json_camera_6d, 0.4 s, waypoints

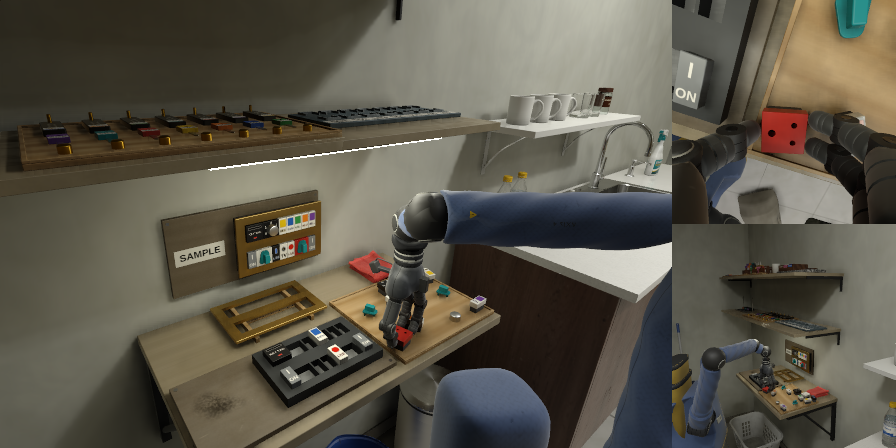R 144 241 901, -3 92 38, 60 -29 75, 46, tips 0 -35 176, 15 34 178, -15 33 178. Base. Camera 602, 2 -93 -38
{"arm": {"position": [0.144, 0.241, 0.901], "rotation": [-0.801, -0.251, 0.543, 0.597, -0.291, 0.747], "gripper": 0.046, "thumb": [0.000, -0.035, 0.176], "index": [0.015, 0.034, 0.178], "middle": [-0.015, 0.033, 0.178]}, "base": [0.000, 0.000, 0.000]}

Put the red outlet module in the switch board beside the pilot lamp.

{"arm": {"position": [0.143, 0.244, 0.902], "rotation": [-0.801, -0.253, 0.542, 0.598, -0.291, 0.747], "gripper": 0.027, "thumb": [0.000, -0.027, 0.175], "index": [0.015, 0.027, 0.177], "middle": [-0.015, 0.026, 0.177]}, "base": [0.000, 0.001, 0.000]}
